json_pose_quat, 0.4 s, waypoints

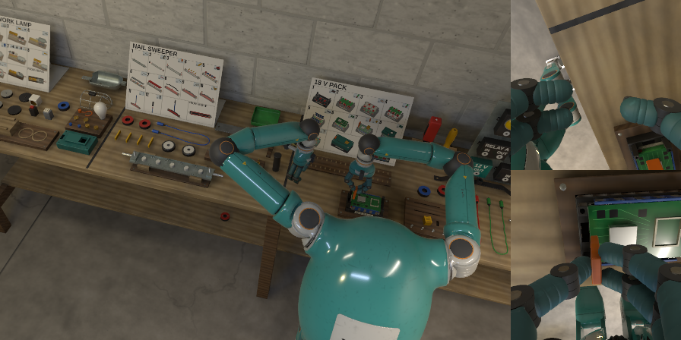R 383 66 122, 0 -4 -100, 0 -100 4, 3, tips 0 -10 145, 12 10 147, -12 10 146. L 342 282 173, 0 0 -100, 93 -37 0, 33, tips 0 26 129, 12 -24 131, -12 -24 131. Base. Camera -785 262 1485, 64 11 -76, 23 -97 6
{"right": {"position": [0.383, 0.066, 0.122], "rotation": [0.022, 1.000, 0.002, -0.002], "gripper": 0.003, "thumb": [0.000, -0.010, 0.145], "index": [0.012, 0.010, 0.147], "middle": [-0.012, 0.010, 0.146]}, "left": {"position": [0.342, 0.282, 0.173], "rotation": [0.002, 0.827, 0.562, 0.001], "gripper": 0.033, "thumb": [0.000, 0.026, 0.129], "index": [0.012, -0.024, 0.131], "middle": [-0.012, -0.024, 0.131]}, "base": [0.000, 0.000, 0.000]}

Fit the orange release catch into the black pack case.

{"right": {"position": [0.383, 0.076, 0.115], "rotation": [0.018, 1.000, 0.002, 0.000], "gripper": 0.000, "thumb": [0.000, 0.000, 0.140], "index": [0.012, 0.002, 0.143], "middle": [-0.012, 0.002, 0.144]}, "left": {"position": [0.343, 0.282, 0.173], "rotation": [0.001, 0.827, 0.563, 0.001], "gripper": 0.034}}
